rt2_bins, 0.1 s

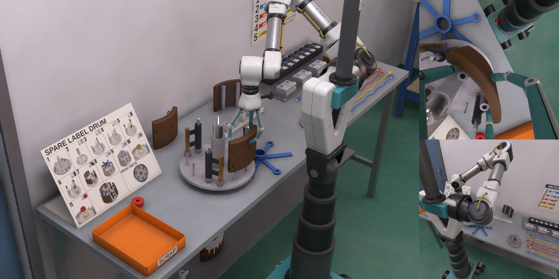R 260 101 212, -3 0 -100, -51 86 2, 64, tips 0 -53 199, 6 4 199, -48 28 199. Base. Camera -795 1623 1463, 52 -64 -56, -77 -63 1

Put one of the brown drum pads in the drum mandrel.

0 128 128 120 128 128 128 183 128 128 128 128 128 128 128 128 128 128 128 128
